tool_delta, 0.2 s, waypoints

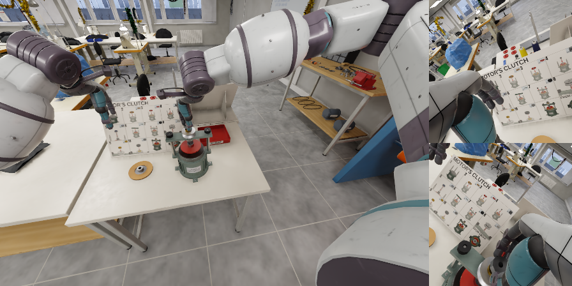R -110 348 493, -1 100 0, -38 0 93, 26, tips 22 33 153, 34 79 154, 9 80 154. L -404 305 474, 0 100 0, 47 0 -88, 81, tips 22 -8 154, 34 -108 155, 9 -110 154. Camera 630, 0 68 73, 100 0 0

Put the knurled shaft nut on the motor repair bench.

R500500498500500501485t502523493i499489497m500489496 L500500500500500500494t500496500i500503500m500504500
